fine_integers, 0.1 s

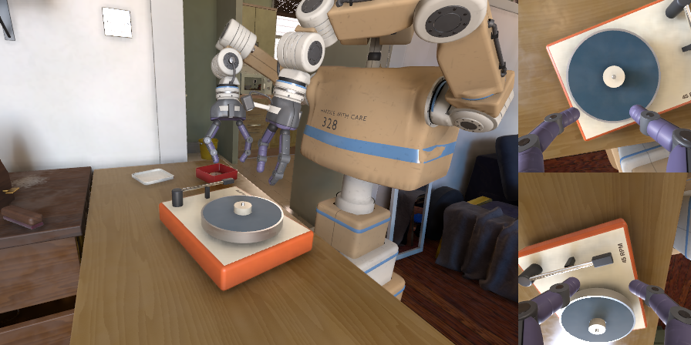R 432 -110 152, 6 20 -98, -96 29 0, 55, tips 0 -36 146, 0 35 147. L 455 82 174, 20 -7 -98, -29 -96 0, 56, tips 0 36 146, 0 -36 146. Base. Camera 794 511 356, -57 -76 -32, -81 58 5
43181,-10955,15155,-17684,23800,1915,5466,0,-3595,14592,0,3531,14653,45542,8230,17375,30555,-4487,3289,5557,0,3635,14574,0,-3583,14609,0,0,0

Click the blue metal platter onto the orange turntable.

done
